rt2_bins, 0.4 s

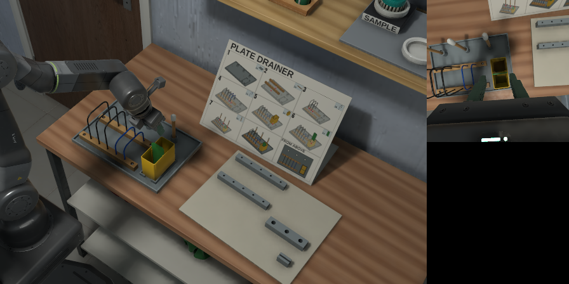R 462 -168 216, 36 -2 -93, -6 -100 0, 47. Base. Camera -339 -870 1429, 54 33 -77, 56 -83 4

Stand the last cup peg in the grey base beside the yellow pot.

0 94 122 141 128 127 137 93 128 128 128
